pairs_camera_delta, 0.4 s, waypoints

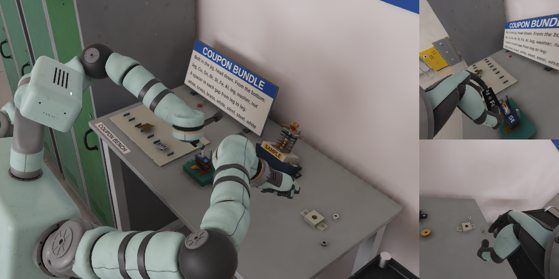R 161 127 1115, 8 51 86, 98 13 -17, 11, tips 15 23 90, 14 56 91, 5 37 62. L -42 6 1344, 33 56 76, 60 49 -63, 27, tips 14 -13 91, 13 -67 91, 5 -38 53. Base. Camera 937, 0 -79 -61

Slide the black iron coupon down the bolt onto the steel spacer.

R: position x=+0 y=+0 z=+0 grip=-1 thumb thumb_x=+0 thumb_y=+0 thumb_z=+1 index index_x=+0 index_y=+0 index_z=+0 middle middle_x=+0 middle_y=+0 middle_z=+0 | L: position x=+8 y=+8 z=-10 rotation rx=-0.4 ry=+0.1 rz=-0.6 grip=-15 thumb thumb_x=+0 thumb_y=-4 thumb_z=-1 index index_x=+1 index_y=+6 index_z=-1 middle middle_x=+0 middle_y=+0 middle_z=+0 | base forward=+0 left=+0 turn_left=+0.0
